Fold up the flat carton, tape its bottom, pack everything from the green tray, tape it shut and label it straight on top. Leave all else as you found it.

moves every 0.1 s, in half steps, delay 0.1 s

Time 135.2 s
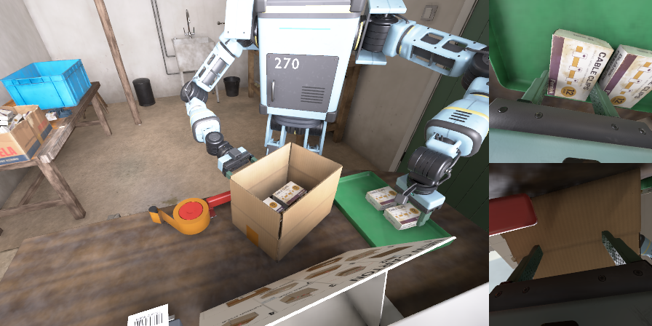C537 R507622395566521428574500567101e443589503 L629639370521598506472500596065e665541408

L469406490497492505500e513458504
L446404484497486507500e499464496
L427406484498484509500e487468488
L416404488496484511500e481466485
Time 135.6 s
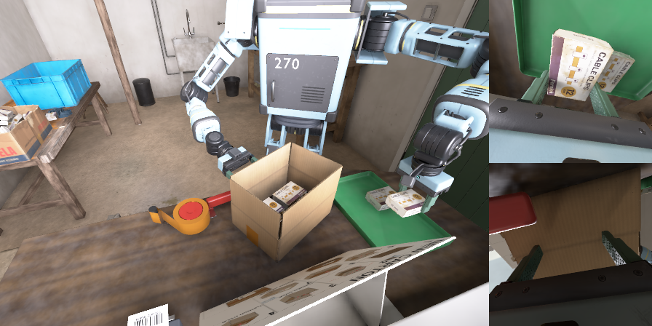C537 R507622395566520428574500567101e443589503 L619619367515599505464500593064e665533407

L411404495496484511500e474464485
L407408504498484511500e467466480
L404414511500484508500e461470477
L400422520502486508500e452472475
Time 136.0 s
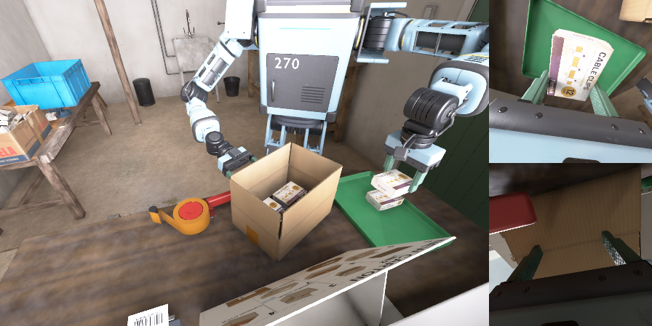C537 R507622395566521428574500567101e443589503 L599599368508600505453499588064e659526403

L395426525503486505500e442470475
L391440534505486503500e429474473
L388454541504486499500e417478472
L384466544505486495500e405482474
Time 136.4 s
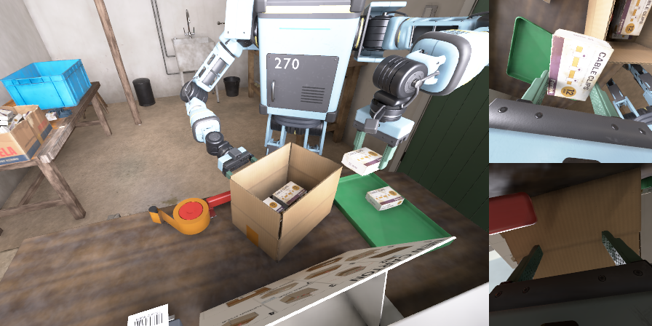C537 R507622395566520428574500567101e443589503 L573585376506599508443497582064e644520397

L387486545505488493500e394490478
L391498544504490491500e391496485
L404514540504490491500e396506490
L417522533504490491500e407512496
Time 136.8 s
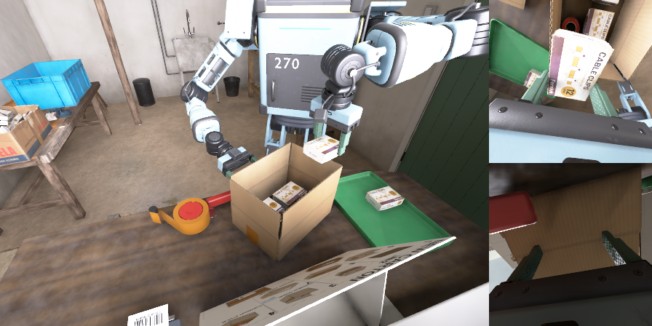C537 R507622395566521428574500567101e443589503 L552585384511599512437498578064e620519394

L430522526502492491500
L441522520503494493500
L464514511
L487504505
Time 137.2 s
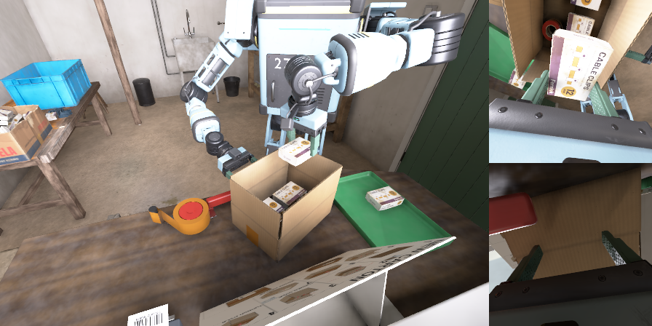C537 R507622395566520428574500567101e443589503 L540589388516598515433500575064e606522395

hold
hold
L509540506
L515580513498498500500
